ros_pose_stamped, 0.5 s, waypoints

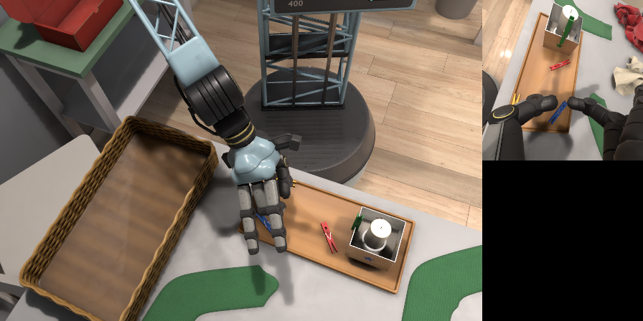R 657 -95 107, 36 43 -83, 93 -23 29, 15, tips 0 -20 158, 30 125 157, 0 18 160, -30 124 157. Camera 1000 -106 889, -49 -9 -87, -3 100 -9
pose: {position: {x: 0.6572, y: -0.0945, z: 0.1066}, orientation: {x: -0.729, y: -0.618, z: -0.291, w: 0.049}}
gripper: {position: 0.0150}
thumb: {thumb_x: 0.0000, thumb_y: -0.0202, thumb_z: 0.1579}
index: {index_x: 0.0303, index_y: 0.1250, index_z: 0.1565}
middle: {middle_x: 0.0000, middle_y: 0.0181, middle_z: 0.1605}
ring: {ring_x: -0.0303, ring_y: 0.1244, ring_z: 0.1573}

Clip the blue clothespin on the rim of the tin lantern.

pose: {position: {x: 0.6456, y: -0.1382, z: 0.0613}, orientation: {x: -0.885, y: -0.356, z: -0.295, w: 0.056}}
gripper: {position: 0.0152}
thumb: {thumb_x: 0.0000, thumb_y: -0.0207, thumb_z: 0.1579}
middle: {middle_x: 0.0000, middle_y: 0.0182, middle_z: 0.1604}
ring: {ring_x: -0.0303, ring_y: 0.1239, ring_z: 0.1574}
